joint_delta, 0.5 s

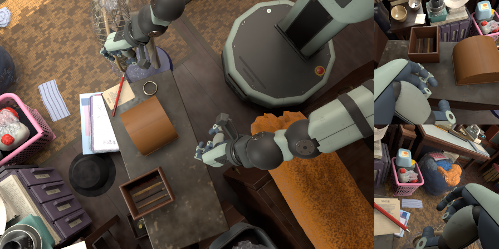R joints 116 17 52 77 65 9 25, 646 -185 127, 21 18 -96, 64 -77 0, 19, tips 14 17 90, 14 61 92, 5 36 62, -8 34 55. L joints 139 9 9 85 -8 -33 36, 596 122 199, -21 -60 -77, -88 -23 42, 15, tips 14 -20 90, 14 -59 92, 6 -36 63, -8 -34 55. Torso joints 556. Camera 667 141 917, -7 -10 -99, -79 61 0

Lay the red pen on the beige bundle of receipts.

done
